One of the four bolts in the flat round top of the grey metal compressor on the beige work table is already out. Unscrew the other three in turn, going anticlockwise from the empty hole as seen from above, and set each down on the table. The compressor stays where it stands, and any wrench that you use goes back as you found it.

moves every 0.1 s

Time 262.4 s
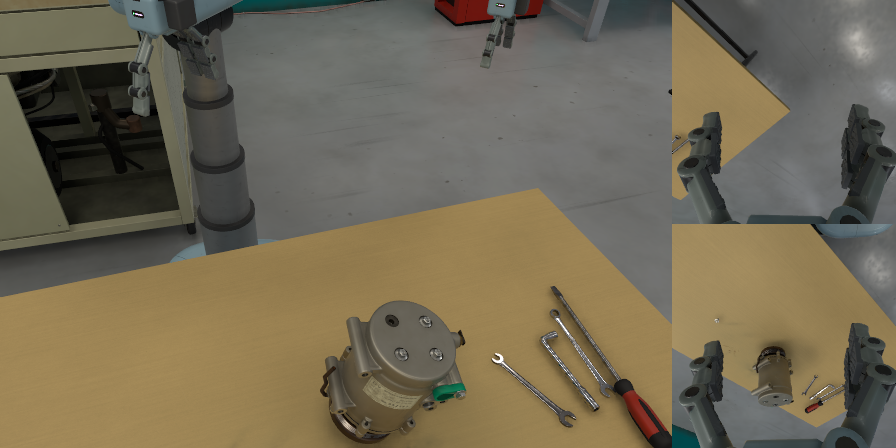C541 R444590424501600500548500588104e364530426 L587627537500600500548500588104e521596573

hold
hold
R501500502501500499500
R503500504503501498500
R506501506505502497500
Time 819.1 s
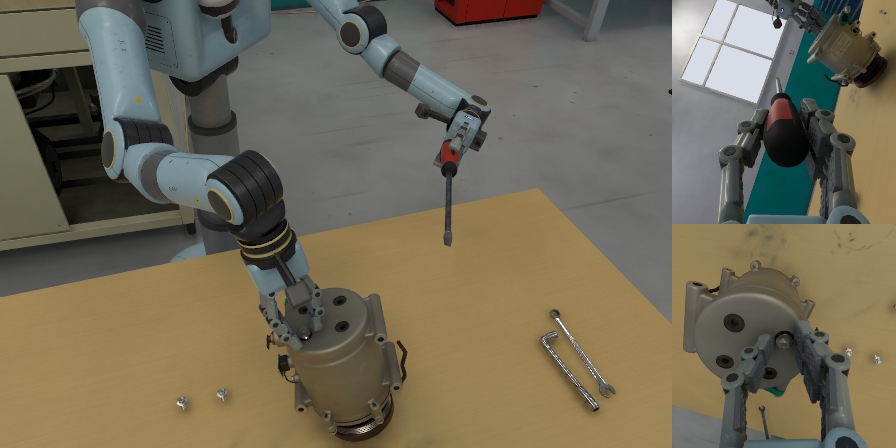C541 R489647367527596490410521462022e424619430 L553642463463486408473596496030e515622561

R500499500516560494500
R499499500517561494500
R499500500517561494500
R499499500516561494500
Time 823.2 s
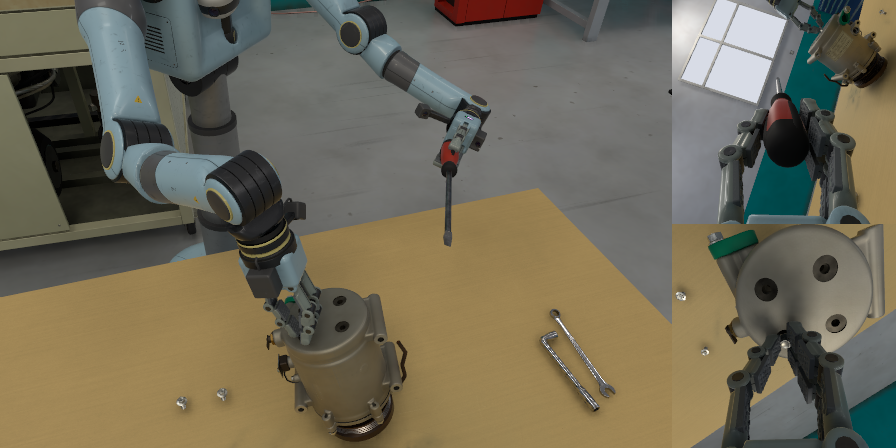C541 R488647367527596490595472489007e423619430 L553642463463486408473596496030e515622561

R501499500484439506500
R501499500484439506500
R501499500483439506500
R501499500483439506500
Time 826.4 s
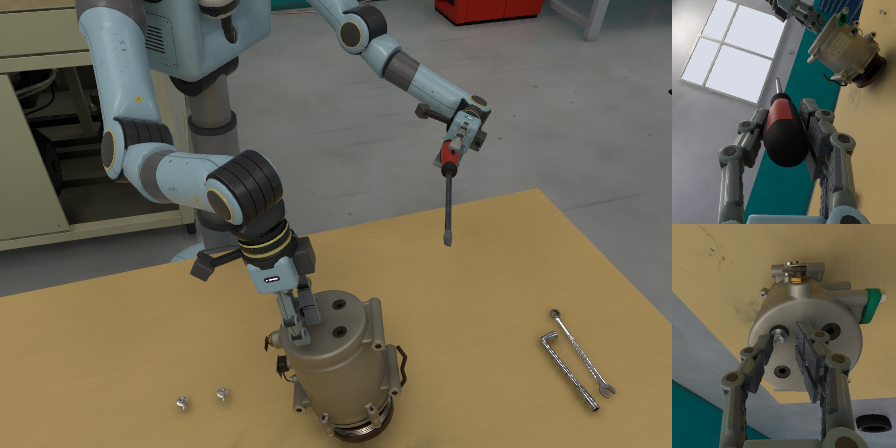C541 R488646367527596490513507599023e423619430 L553642463463486408473596496030e515622561

R499500500517561494500
R500500501516561495500
R500499501517561494500
R499499501516561494500
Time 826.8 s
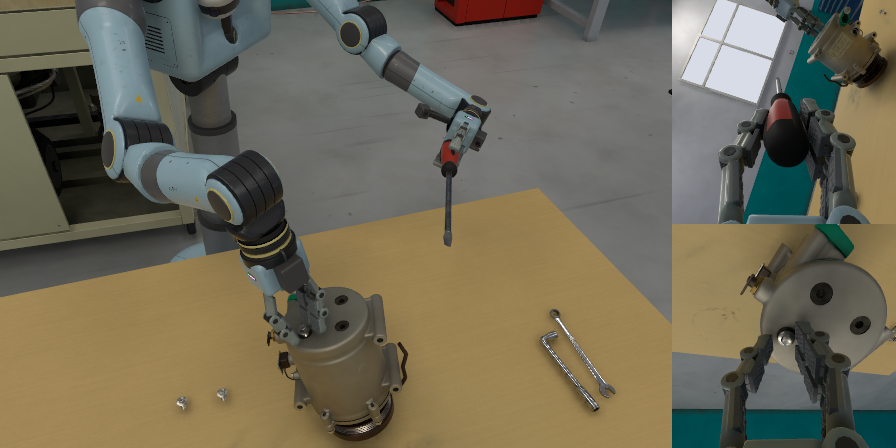C541 R488647367527596490581483556023e424619430 L553642463463486408473596496030e515622561

R499499501516561494500
R499500501517561494500
R500499501517561494500
R500499501516561494500
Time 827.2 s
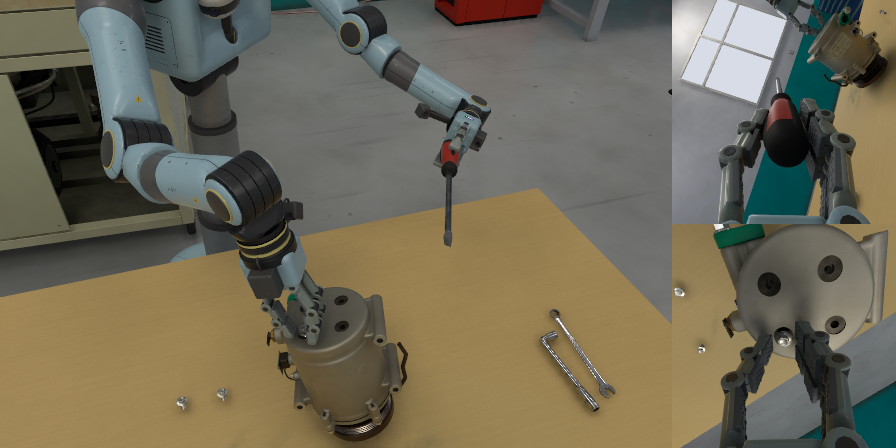C541 R488647367527596490592472472023e423619430 L553642463463486408473596496030e515622561

R500499501516561494500
R500499501516561494500
R500499500517561494500
R500499501515557494500
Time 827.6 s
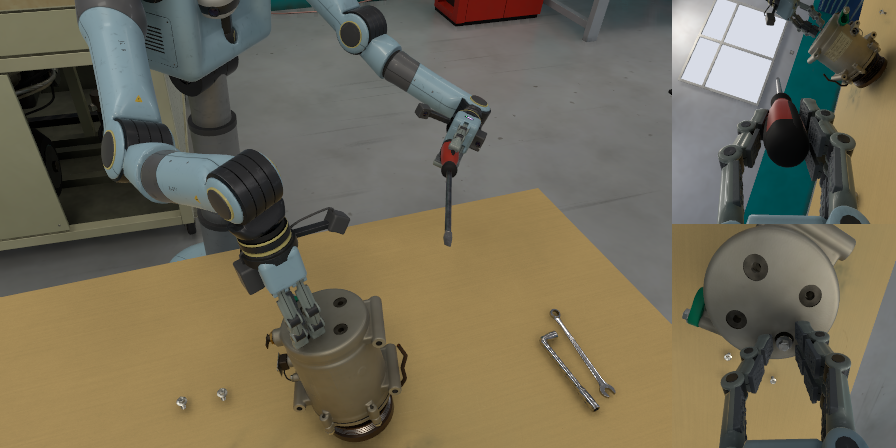C541 R488646367527596490537481409023e424619430 L553642463463486408473596496030e515622561

R500499501510538496500
hold
hold
hold
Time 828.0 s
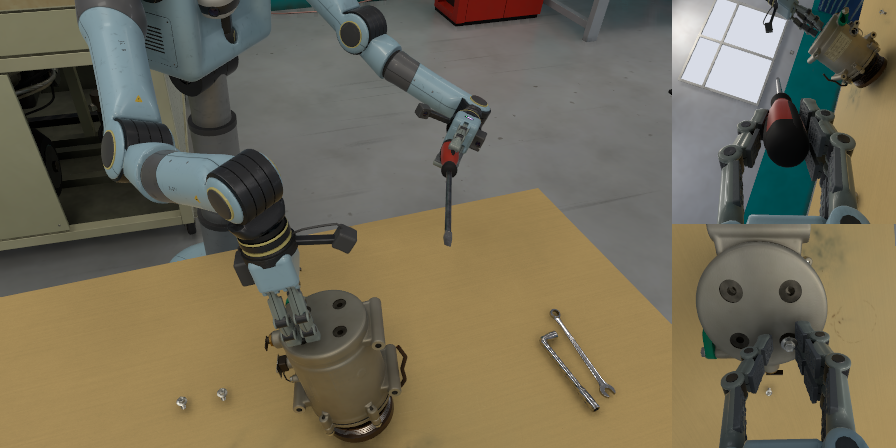C541 R488646367527596490504489401023e423619430 L553642463463486408473596496030e515622561

R498500499
R497501498500500500483
R497500498
hold
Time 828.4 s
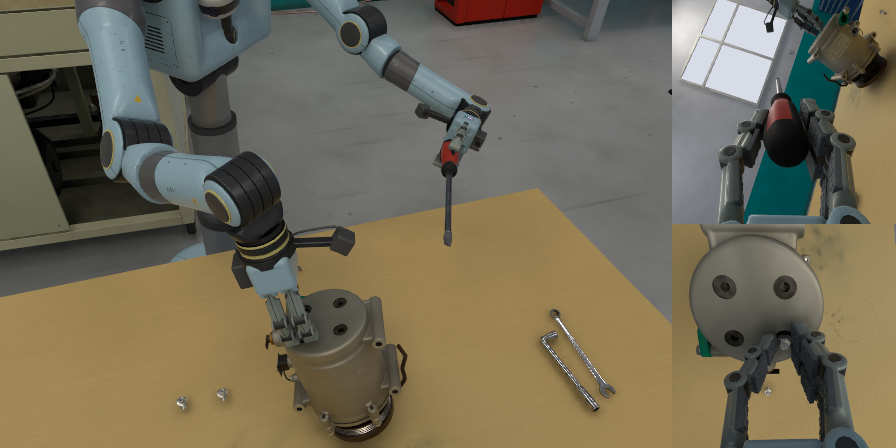C541 R488647367527596490504489401010e423619430 L553642463463486408473596496030e515622561

R500499500
hold
hold
R500499500499496500504
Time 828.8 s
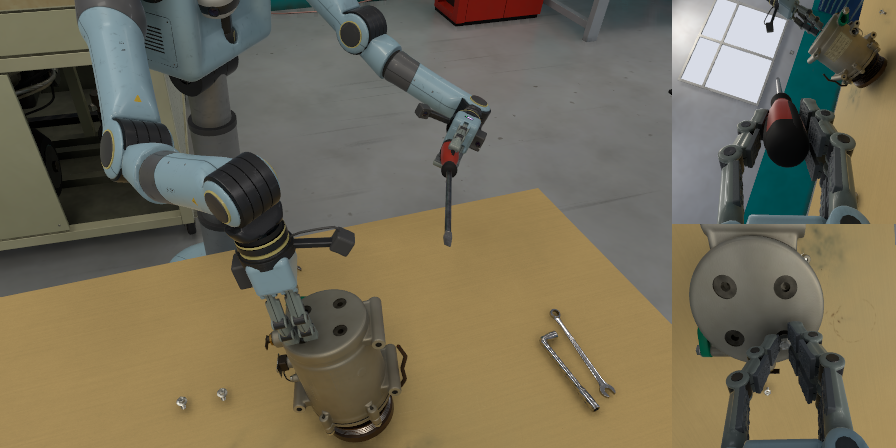C541 R488647367527596490504489401009e423619430 L553642463463486408473596496030e515622561

R500499500494477502500
R499499500488455504500
R500499501484442505500
R500499501483439506500
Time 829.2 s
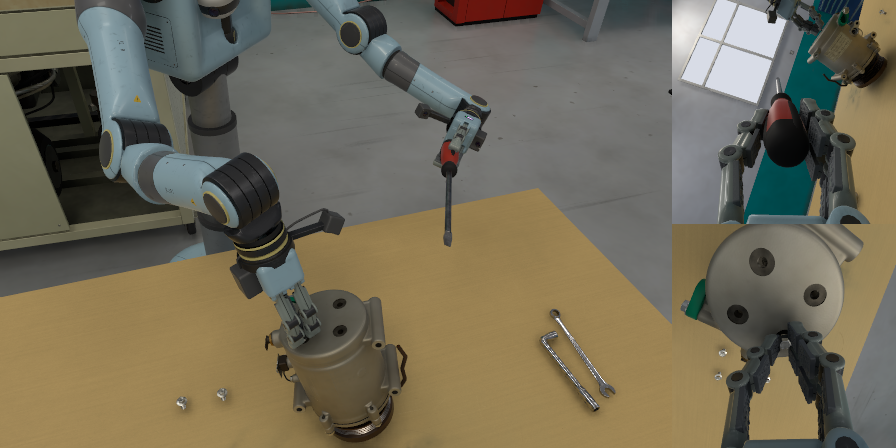C541 R487647366527596490552477417009e423619429 L553642463463486408473596496030e515622561

R500498500483439506500
R500498500484439506500
R500498500484439506500
R500498500484439505500
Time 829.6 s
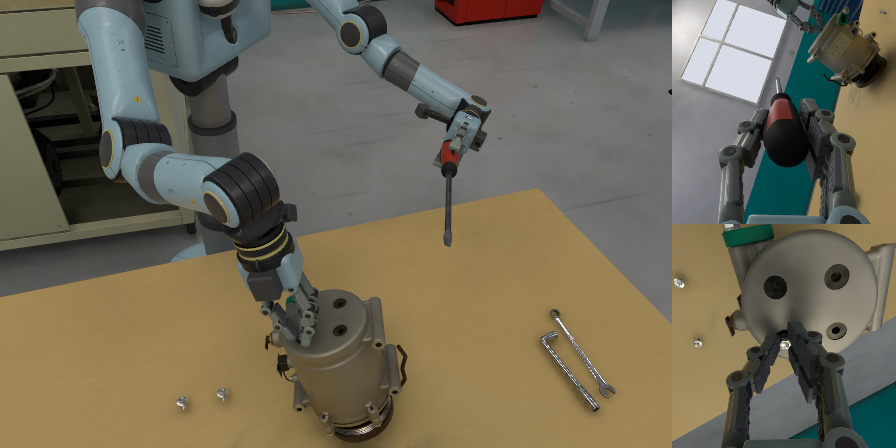C541 R487647366526596490596474500009e423619429 L553642463463486408473596496030e515622561

R501498500483439505500
R501498500483439505500
R501498500483439506500
R501498500483439506500
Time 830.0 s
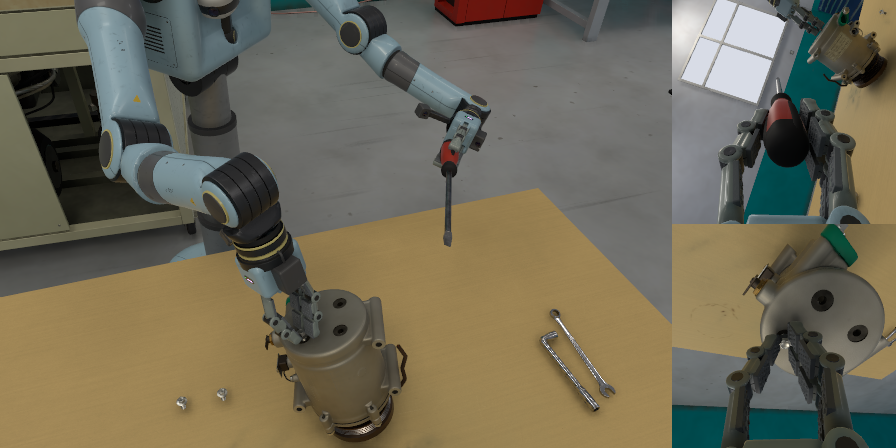C541 R487647366527596490571487569009e423619429 L553642463463486408473596496030e515622561

R501498500483439506500
R501498500484439506500
R501498500484439506500
R501498501484439506500
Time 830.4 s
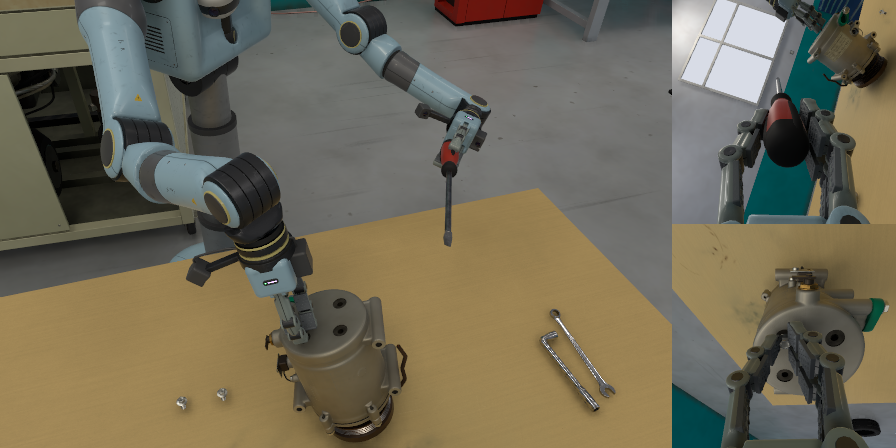C541 R488647366526596490486514598009e424618429 L553642463463486408473596496030e515622561

R501498501483438505500
R501498501483438505500
R501499500483439505500
R501499501484439506500
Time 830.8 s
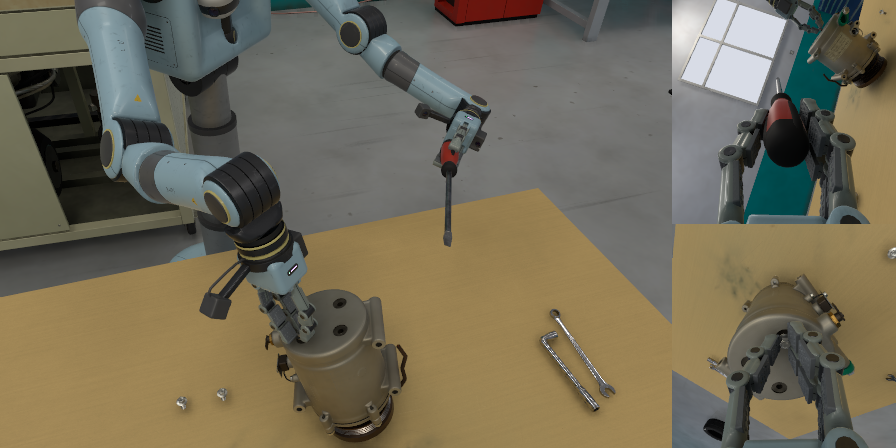C541 R488647366527596490418528549009e423618429 L553642463463486408473596496030e515622561

R501499501484439506500
R500499501484439506500
R500499501483439505500
R500499501484443505514
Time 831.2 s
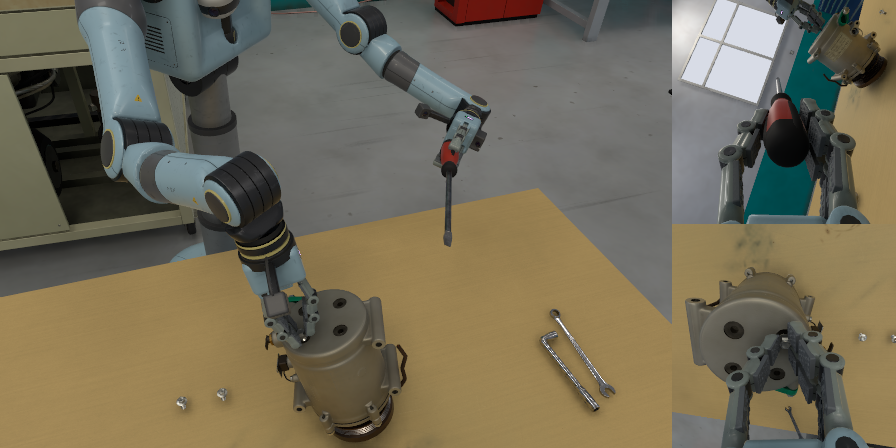C541 R488647366527596490409522466009e424618430 L553642463463486408473596496030e515622561

R500499501490462503500
R500499501496484501500
hold
R499499500501504500500
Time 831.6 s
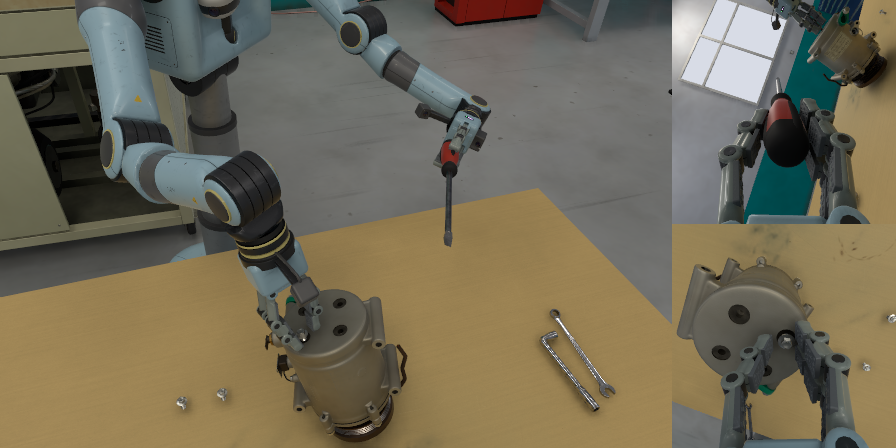C541 R488646367527596490419517444023e423619429 L553642463463486408473596496030e515622561

R500499500506523498500
R500499500512545496500
R500500500516558494500
R499499500516561494500
